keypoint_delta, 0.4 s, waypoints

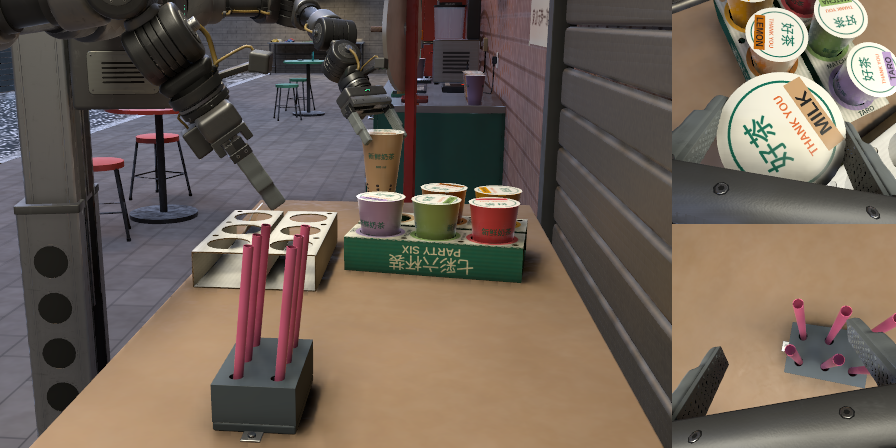R -89 199 996, 52 84 17, 26 3 -97, 104. L 103 239 1751, 44 73 -52, -77 0 -64, 93. Base. Camera 469, 0 24 97, 100 0 0

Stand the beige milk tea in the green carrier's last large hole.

R499501499500498501503498502 L520507427490500502493499484 B500500501
